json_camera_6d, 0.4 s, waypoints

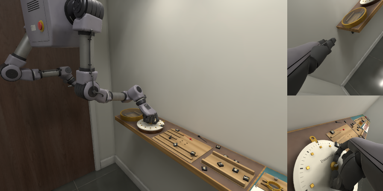R 43 179 986, 1 96 28, 81 16 -57, 11, tips 12 28 108, 22 62 110, 5 45 63, -12 43 56, -28 40 51. L -482 18 1236, 0 96 28, -95 9 -31, 29, tips 56 -104 75, 30 -143 96, 5 -153 102, -20 -145 97, -44 -123 85. Base. Camera 466, 0 -96 -28
{"right": {"position": [0.043, 0.179, 0.986], "rotation": [0.591, -0.228, 0.774, 0.807, 0.159, -0.569], "gripper": 0.011, "thumb": [0.012, 0.028, 0.108], "index": [0.022, 0.062, 0.110], "middle": [0.005, 0.045, 0.063], "ring": [-0.012, 0.043, 0.056], "little": [-0.028, 0.040, 0.051]}, "left": {"position": [-0.482, 0.018, 1.236], "rotation": [0.319, 0.262, -0.911, -0.948, 0.093, -0.306], "gripper": 0.029, "thumb": [0.056, -0.104, 0.075], "index": [0.030, -0.143, 0.096], "middle": [0.005, -0.153, 0.102], "ring": [-0.020, -0.145, 0.097], "little": [-0.044, -0.123, 0.085]}, "base": [0.000, 0.000, 0.000]}

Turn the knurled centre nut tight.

{"right": {"position": [0.043, 0.180, 0.986], "rotation": [0.591, -0.228, 0.774, 0.807, 0.160, -0.569], "gripper": 0.021, "thumb": [0.016, 0.021, 0.108], "index": [0.023, 0.070, 0.109], "middle": [0.005, 0.043, 0.072], "ring": [-0.012, 0.040, 0.064], "little": [-0.027, 0.038, 0.058]}, "left": {"position": [-0.482, 0.018, 1.236], "rotation": [0.319, 0.262, -0.911, -0.948, 0.093, -0.306], "gripper": 0.029, "thumb": [0.055, -0.104, 0.075], "index": [0.030, -0.143, 0.097], "middle": [0.005, -0.153, 0.103], "ring": [-0.020, -0.145, 0.097], "little": [-0.044, -0.123, 0.085]}, "base": [0.000, 0.000, 0.000]}
